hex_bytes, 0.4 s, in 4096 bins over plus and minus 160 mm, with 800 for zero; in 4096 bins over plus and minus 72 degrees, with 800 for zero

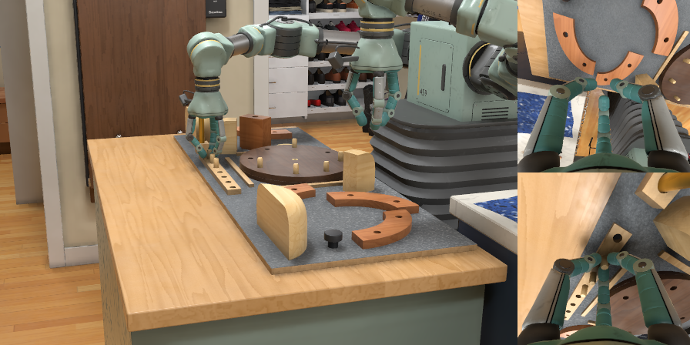R -122 438 1691, 0 100 0, 97 0 26, 12, tips 0 -13 147, 12 7 146, -12 7 146. L 209 278 1306, 0 100 1, -87 0 49, 24, tips 0 20 147, 17 -10 147, -17 -9 147. Base. Camera 479, 0 28 96, 100 0 0

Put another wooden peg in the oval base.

7FA807804800800800FFF8008327E17C27DA7D58417DA7D5800800800800800800D53800800800800800800800800800800800800
